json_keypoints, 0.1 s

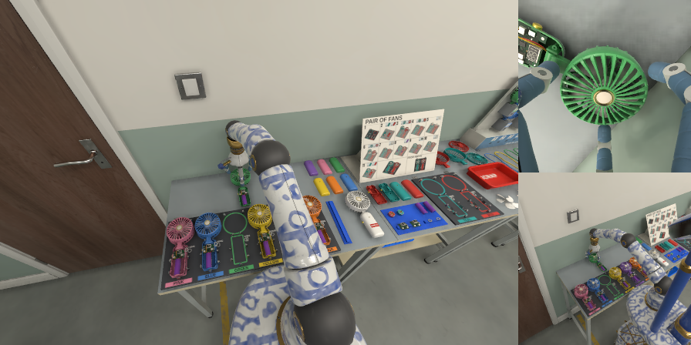R 687 88 40, 1 -1 -100, 100 0 1, 102, tips 0 -60 147, 51 30 147, -50 29 147. Base. Camera 41 135 731, 67 -14 -73, -20 -98 0
{"arm": {"points": [685.6, 90.1, 159.9, 625.6, 88.3, 39.4, 747.7, 88.5, 40.4], "thumb": [0.0, -60.4, 146.7], "index": [51.0, 29.7, 146.7], "middle": [-50.2, 28.7, 146.8]}, "base": [0.0, 0.0, 0.000]}

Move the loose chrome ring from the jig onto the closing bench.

{"arm": {"points": [685.7, 90.1, 159.9, 624.5, 88.3, 39.3, 748.8, 88.4, 40.4], "thumb": [0.0, -60.2, 146.7], "index": [52.0, 29.7, 146.7], "middle": [-52.2, 29.7, 146.8]}, "base": [0.0, 0.1, 0.000]}
